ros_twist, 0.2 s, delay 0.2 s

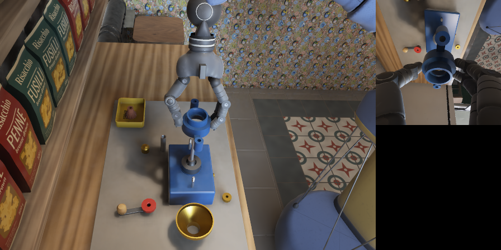R 791 -161 278, 11 34 -93, -96 29 -1, 65, tips 0 -45 176, 15 43 178, -15 43 178. Camera 1049 344 843, -29 -63 -72, -93 36 7

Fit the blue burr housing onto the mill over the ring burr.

twist: {linear: {x: -0.002, y: 0.003, z: -0.179}, angular: {x: 0.00, y: 0.00, z: 0.00}}
gripper: {position: 0.051}
thumb: {thumb_x: 0.000, thumb_y: 0.000, thumb_z: 0.000}
index: {index_x: 0.000, index_y: 0.000, index_z: 0.000}
middle: {middle_x: 0.000, middle_y: 0.000, middle_z: 0.000}
